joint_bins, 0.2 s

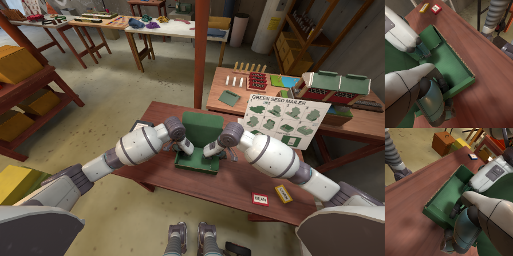R joints 30 44 -49 122 49 -81 -28, 418 -137 35, 2 -35 -94, 11 93 -34, 18, tips 25 30 133, 26 82 133, 9 55 86. L joints 39 34 -58 113 48 -87 -41, 461 77 15, 14 42 -90, 16 88 44, 3, tips 25 -38 133, 28 -67 131, 8 -56 78. Torso joints 554. Base. Head 0 54. Camera 120 0 744, 59 0 -81, 0 -100 0

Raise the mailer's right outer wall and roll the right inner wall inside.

129 127 126 128 124 126 129 0 128 131 127 128 126 128 128 128 127 128 128 128 128 128 128 128 0 128 128 128 128 128 128 128 128 128 128 128 128 128 128 128
